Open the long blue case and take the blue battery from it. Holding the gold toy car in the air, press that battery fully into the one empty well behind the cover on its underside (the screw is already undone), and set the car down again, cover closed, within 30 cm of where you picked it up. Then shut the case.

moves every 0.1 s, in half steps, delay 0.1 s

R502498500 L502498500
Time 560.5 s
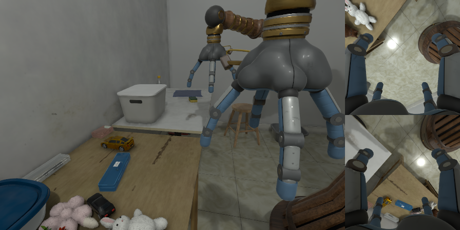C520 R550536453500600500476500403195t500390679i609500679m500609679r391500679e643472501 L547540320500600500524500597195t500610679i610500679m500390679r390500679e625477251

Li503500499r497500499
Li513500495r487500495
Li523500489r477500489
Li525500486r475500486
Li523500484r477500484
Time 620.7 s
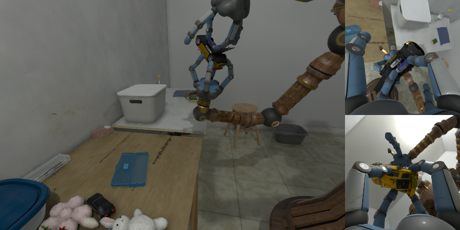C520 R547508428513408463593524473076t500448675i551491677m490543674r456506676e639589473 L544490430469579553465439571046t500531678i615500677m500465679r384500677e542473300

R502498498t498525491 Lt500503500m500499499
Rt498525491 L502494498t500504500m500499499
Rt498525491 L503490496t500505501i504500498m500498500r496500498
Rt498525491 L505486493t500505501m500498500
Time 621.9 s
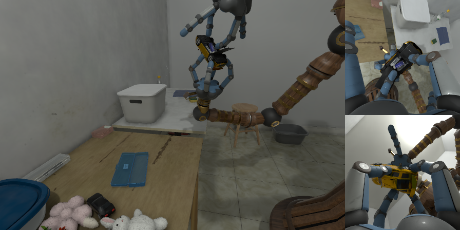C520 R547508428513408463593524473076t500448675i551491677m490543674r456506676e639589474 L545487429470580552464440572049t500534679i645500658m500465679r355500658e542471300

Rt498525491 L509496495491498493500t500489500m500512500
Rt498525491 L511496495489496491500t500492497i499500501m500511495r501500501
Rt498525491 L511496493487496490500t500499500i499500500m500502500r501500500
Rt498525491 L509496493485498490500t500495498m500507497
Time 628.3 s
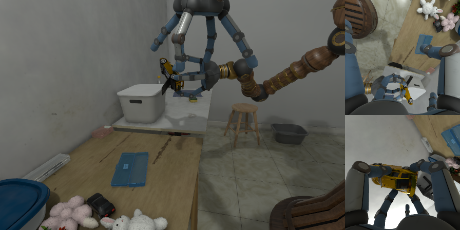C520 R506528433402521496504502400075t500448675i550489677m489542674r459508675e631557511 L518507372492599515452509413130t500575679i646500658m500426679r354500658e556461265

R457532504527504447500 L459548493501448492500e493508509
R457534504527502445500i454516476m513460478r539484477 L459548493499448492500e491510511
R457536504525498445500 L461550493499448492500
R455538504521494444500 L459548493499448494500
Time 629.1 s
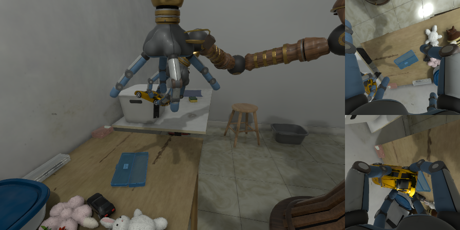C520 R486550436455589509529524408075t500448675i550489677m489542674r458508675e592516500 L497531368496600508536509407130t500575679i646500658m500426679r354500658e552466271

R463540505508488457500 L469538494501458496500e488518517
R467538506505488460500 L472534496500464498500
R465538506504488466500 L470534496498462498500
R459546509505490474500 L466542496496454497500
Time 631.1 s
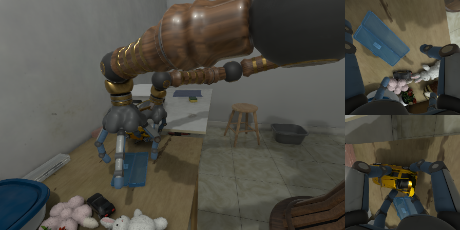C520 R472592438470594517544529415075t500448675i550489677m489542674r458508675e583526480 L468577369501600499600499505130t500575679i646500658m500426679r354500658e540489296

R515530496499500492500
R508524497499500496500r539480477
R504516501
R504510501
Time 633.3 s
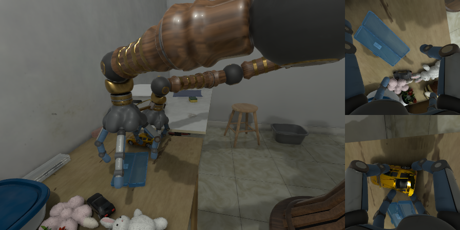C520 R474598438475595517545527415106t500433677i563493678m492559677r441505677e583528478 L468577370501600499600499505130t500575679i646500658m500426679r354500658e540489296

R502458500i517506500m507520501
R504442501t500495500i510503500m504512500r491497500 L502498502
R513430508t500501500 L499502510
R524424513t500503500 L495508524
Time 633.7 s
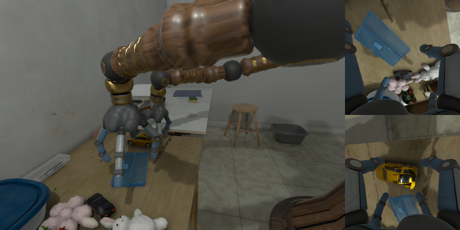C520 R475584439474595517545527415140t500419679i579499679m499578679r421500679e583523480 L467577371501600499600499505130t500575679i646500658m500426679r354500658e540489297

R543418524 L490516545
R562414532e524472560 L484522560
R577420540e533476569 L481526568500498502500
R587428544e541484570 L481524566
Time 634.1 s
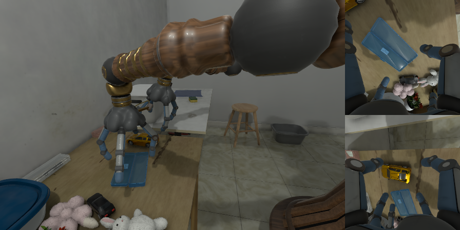C520 R487568445474595517544527415139t500420679i579500679m500579679r420500679e589517494 L463582382501600500600499506130t500575679i646500658m500426679r354500658e539494312

R595438547 L486518549
R596444549e553492570 L492512529
R595452547e555460574 L498504512
R589456542e555428574
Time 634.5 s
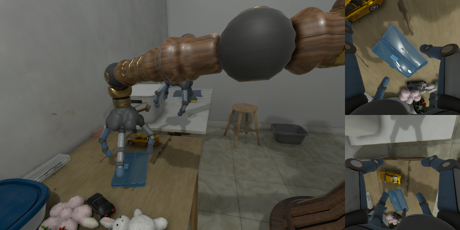C520 R507556455473595517544528415139t500420679i579500679m500579679r420500679e602513511 L461585390501600499600499506130t500575679i646500658m500426679r354500658e539497322

R568466533e542440552
R544480520
R519492509 L500500498
hold
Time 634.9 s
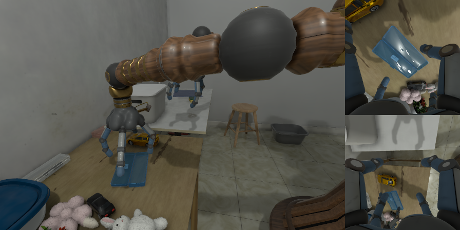C520 R518551460474595517544527415139t500420679i579500679m500579679r420500679e609505520 L461585390500600499600500506130t500575679i646500658m500426679r354500658e539497322

R502498498 L502498498
hold
hold
hold
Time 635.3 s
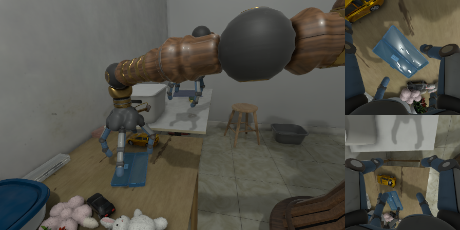C520 R518551460475595517545527415139t500420679i579500679m500579679r420500679e609505520 L461585390500600499600500506130t500575679i646500658m500426679r354500658e539497322

hold
L503498496
hold
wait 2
L502510498504500499500
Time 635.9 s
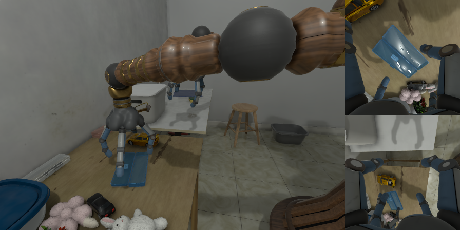C520 R518551460475595517545527415139t500420679i579500679m500579679r420500679e609505520 L461585390500600499600500506130t500575679i646500658m500426679r354500658e539497321

L502524498506498497500
L502540498508498497500e500532512
L502548500511498495500e504534513
L502546498
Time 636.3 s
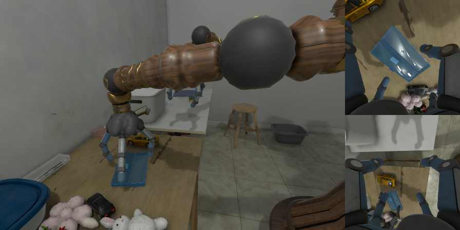C520 R518551460475595517545527415139t500420679i579500679m500579679r420500679e609505520 L461592390503600504600497507130t500575679i646500658m500426679r354500658e539502321

L502538498504498499500
L502524500
L504512499
L504504499
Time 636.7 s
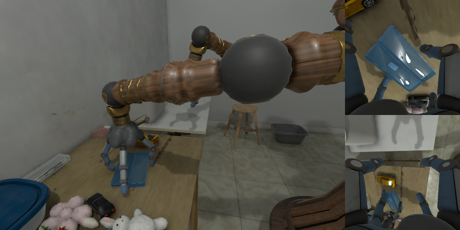C520 R518551460475595517545527415139t500420679i579500679m500579679r420500679e609505520 L461599390504600508600495508130t500575679i646500658m500426679r354500658e539507322

hold
hold
hold
Lt500494500m500506500
Lt500488500m500511500
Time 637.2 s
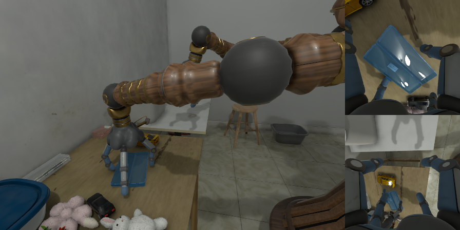C520 R518551460475595517545527415139t500420679i579500679m500579679r420500679e609505520 L461600390504600507600495508128t500574679i646500658m500426679r354500658e539507322

Lt500488500m500512500
Lt500488500m500512500
Lt500499500m500502500
Lt500498499i495500505m500505499r505500505
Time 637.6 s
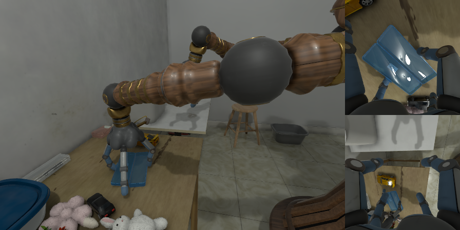C520 R518551460475595517545527415139t500420679i579500679m500579679r420500679e609505520 L461600390504600507600495508111t500565679i646500658m500434679r354500658e539507322

L502498498i493500506r507500506
Lt500495499i492500506m500508499r508500506
Li493500506r507500506
Li492500506m500506500r508500506
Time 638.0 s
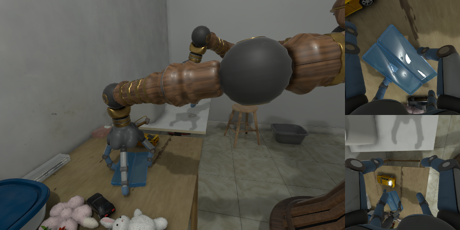C520 R518551460475595517545527415139t500420679i579500679m500579679r420500679e609505520 L461600390504600507600495508110t500565678i638500664m500435679r362500664e539507322

L502496498499500504500i492500506r508500506
L502494498499500510500i498500502m500506499r502500502
L504490499498500518500
L506488499499500524500
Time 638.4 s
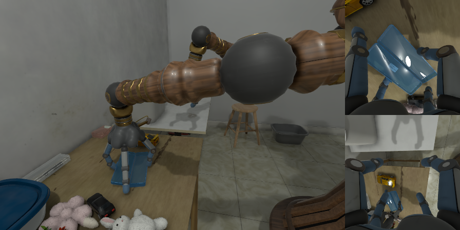C520 R518551460475595517545527415139t500420679i579500679m500579679r420500679e609505520 L461599390497600506600503508109t500565678i630500670m500436679r370500670e539504317

L510488499499500526500
L512486500498500528500t500495500m500505500e501468458
L516486500498500530500t500496500m500505500
L516486500498500528500t500496500
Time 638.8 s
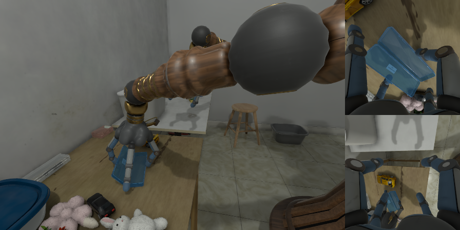C520 R518551460475595517545527415139t500420679i579500679m500579679r420500679e609505520 L463596390475597505597524508097t500559678i633500669m500442678r367500669e539497306

L516490500499502526500t500496500m500505500
L516492500499502524500t500497501i513500489m500502501r487500489
L516494500499500522500t500497501m500503501e501486492
L516494500497500520500t500496501m500504501e500488498
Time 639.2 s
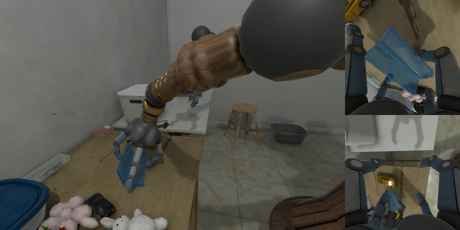C520 R518551460475595517545527415139t500420679i579500679m500579679r420500679e609505520 L465594390456590504590544507089t500554679i640500663m500446679r360500663e540492301

L516496500498500518500t500499500m500501500e500492502
L514498500498500516500t500496499i504500496m500506499r496500496
L514500500498500516500t500498500i505500495m500502500r495500495
L512498500498500512500t500497499i504500496m500505499r496500496
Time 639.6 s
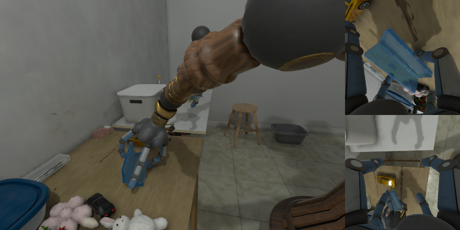C520 R518551460475595517545527415139t500420679i579500679m500579679r420500679e609505520 L468594390446584503584554506081t500551678i640500662m500450679r360500663e540490300

L506500499t500499500i507500493m500499500r492500493
Li505500496m500499500r495500496
Lr495500496
Li505500496
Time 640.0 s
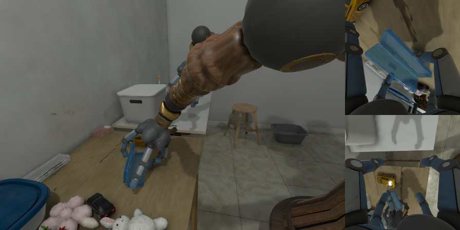C520 R518551460475595517545527415139t500420679i579500679m500579679r420500679e609505520 L468594390444583502583556506080t500550678i644500660m500450679r355500658e540490300

L504498499500500502500r499500499
L508500499501500508500
L510500501500500512500
L508498501
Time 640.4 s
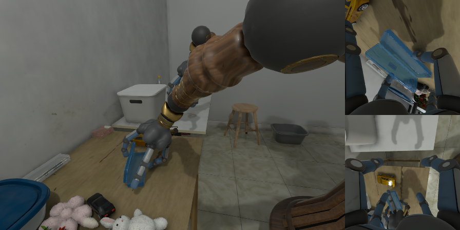C520 R518551460475595517545527415139t500420679i579500679m500579679r420500679e609505520 L469594391440580502580560506081t500550678i645500659m500450679r355500659e540491299

hold
hold
L508494499501500494500t500502500m500498500
L518488500502500486500t500503500m500497500
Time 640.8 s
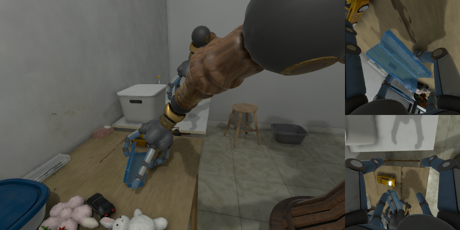C520 R518551460475595517545527415139t500420679i579500679m500579679r420500679e609505520 L470594391441581502581559506081t500550678i645500659m500450679r355500659e540491299

L528480502503500476500e500484500
L538480501502500468500e500482502
L540484501503500464500e500494500
L538490503503500460500e500504502
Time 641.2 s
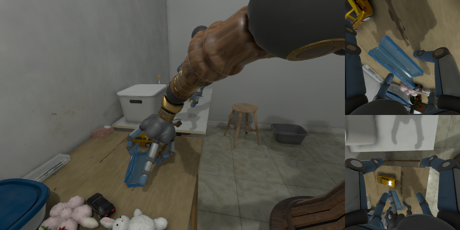C520 R518551460475595517545527415139t500420679i579500679m500579679r420500679e609505520 L478591391460591504591540507086t500553678i645500659m500447679r355500659e540487298

L532494502503500460500
L528498502503500462500
L520500501504500468500
L512498502503500478500
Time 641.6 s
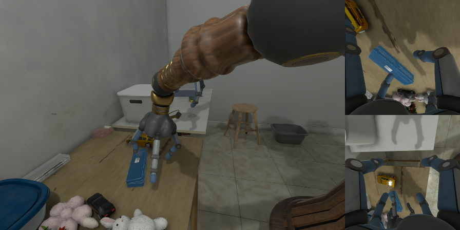C520 R518551460475595517545527415139t500420679i579500679m500579679r420500679e609505520 L485590392486599506599514507086t500553678i645500659m500447679r355500659e540490298

L506498499502500488500
hold
hold
hold
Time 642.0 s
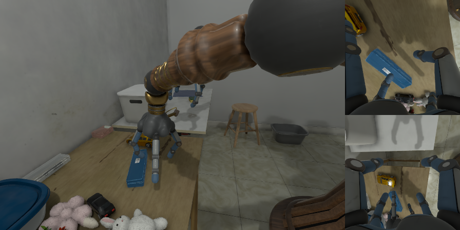C520 R518551460475595517545527415139t500420679i579500679m500579679r420500679e609505520 L485590392491599507599508507086t500553678i645500659m500447679r355500659e540492298

hold
hold
L502500500
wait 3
L498504500
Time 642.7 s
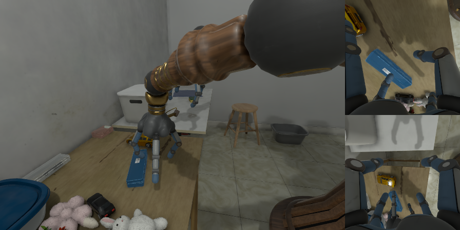C520 R518551460475595517545527415139t500420679i579500679m500579679r420500679e609505520 L486591392491599507599508507086t500553678i645500659m500447679r355500659e540492299

L494512499
L496518499e498512512
L498520498
L500516498
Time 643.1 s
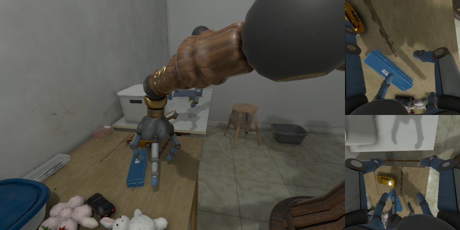C520 R518551460475595517545527415139t500420679i579500679m500579679r420500679e609505520 L484595392491599507599508507086t500553678i645500659m500447679r355500659e540494300

L502516500
L502520500
L504522499
L504522499m501498502
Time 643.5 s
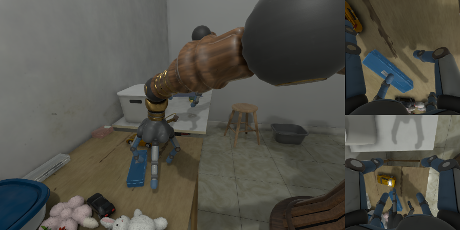C520 R518551460475595517545527415139t500420679i579500679m500579679r420500679e609505520 L484596392489599507599511507085t500553678i644500659m499449676r355500659e540495300

L504524499m501497503
Lm501497504
Lm501496505
Lm501495505
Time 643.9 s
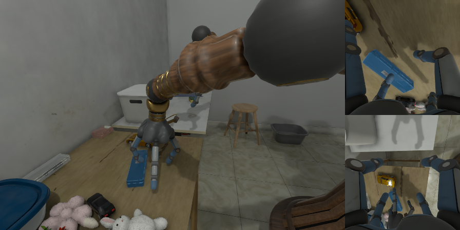C520 R518551460475595517545527415139t500420679i579500679m500579679r420500679e609505519 L484597392487599506599512507084t500553678i644500659m499450676r355500659e540495300

Lm502494506
Lm502493506
L506516497
L504510497m502492505
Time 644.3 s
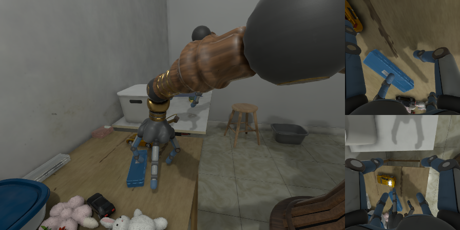C520 R518551460475595517545527415139t500420679i579500679m500579679r420500679e609505519 L484596392487599506599513507084t500553678i644500659m499450678r355500659e540495300

L500508498m502491505
L492508497
L483508494m503490504
L473510492m502489503e497514522
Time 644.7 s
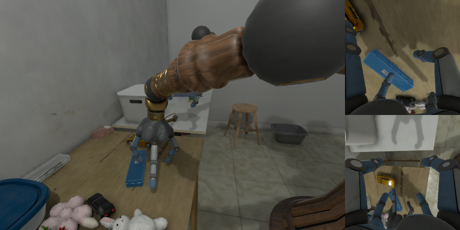C520 R518551460475595517545527415139t500420679i579500679m500579679r420500679e609505519 L482595392488599506599511507084t500553678i644500659m501449680r355500659e540495300

L465510491
L459510489m499489502
L457510486m498490501
L459510489
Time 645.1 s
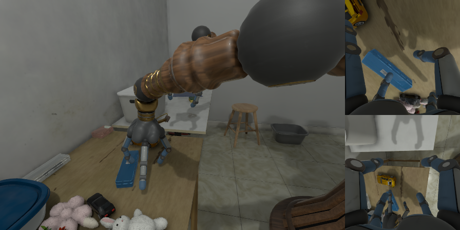C520 R518551460475595517545527415139t500420679i579500679m500579679r420500679e609505520 L473595390489599507599510507087t500553678i644500659m503446680r355500659e539497304

L463510489m497492501
L469510490m497493501
L479508491m497494501
L487508494m497495501
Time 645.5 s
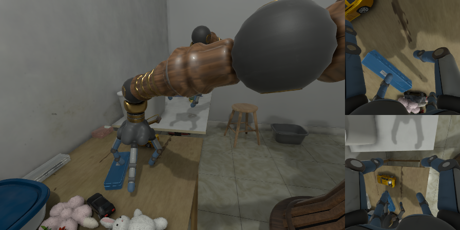C520 R518551460475595517545527415139t500420679i579500679m500579679r420500679e609505520 L466596389490599507599510507090t500553678i644500659m501444679r355500659e539499307

L495508495m497496501
Lm497497501
hold
Lm497497501
Lm497498501
L504502497
L508494497m497499501
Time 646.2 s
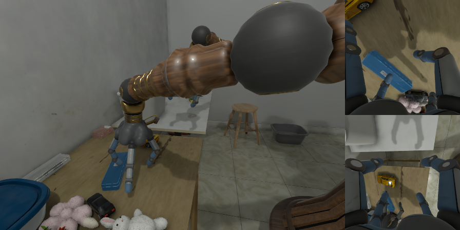C520 R518551460475595517545527415139t500420679i579500679m500579679r420500679e609505520 L465596389489599507599510507089t500553678i644500659m501444679r355500659e539499307

L510478499m497500501e499486506
L512458500m499502500
L511432491m502504499
L511414479
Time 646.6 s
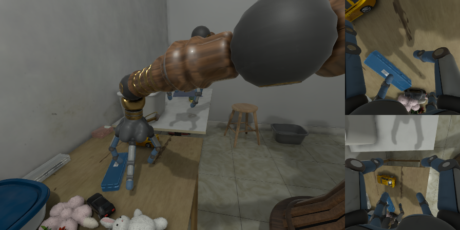C520 R518551460475595517545527415139t500420679i579500679m500579679r420500679e609505520 L467590388491599507599509507090t500553678i644500659m498444680r355500659e539493304

L515402466e507446465
L521398450e510438455
L533404436
L544420425
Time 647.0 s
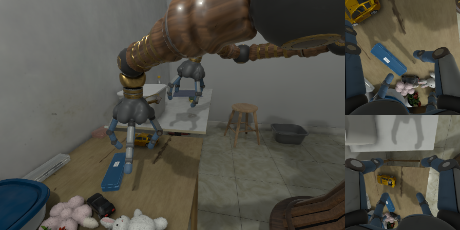C520 R518551460475595517545527415139t500420679i579500679m500579679r420500679e609505520 L470568380490599507599509507087t500553678i644500659m500447679r355500659e542479291

L539442434
L528462453
L515482478e508488485
L507494493
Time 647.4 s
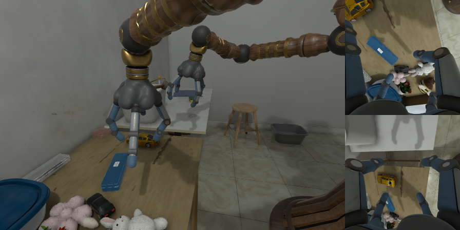C520 R518551460475595517545527415139t500420679i579500679m500579679r420500679e609505520 L478557367490599507599509507087t500553678i644500659m500447679r355500659e547473279

hold
hold
hold
hold
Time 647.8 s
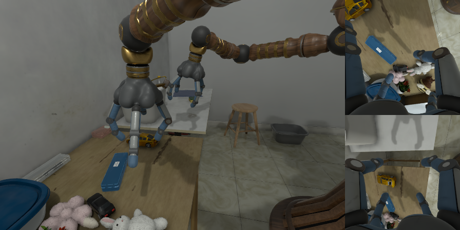C520 R518551460475595517545527415139t500420679i579500679m500579679r420500679e609505520 L478557367491599507599509507087t500553678i644500659m500447679r355500659e547473279

hold
hold
hold
hold
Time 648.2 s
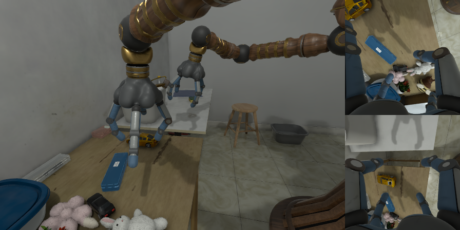C520 R518551460475595517545527415139t500420679i579500679m500579679r420500679e609505520 L478557367491599507599508507087t500553678i644500659m500447679r355500659e547473279

hold
hold
hold
hold
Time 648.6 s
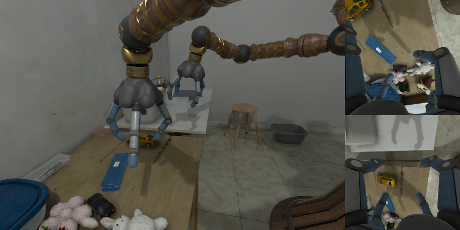C520 R518551460475595517545527415139t500420679i579500679m500579679r420500679e609505520 L478557367491599507599508507087t500553678i644500659m500447679r355500659e547473279

done
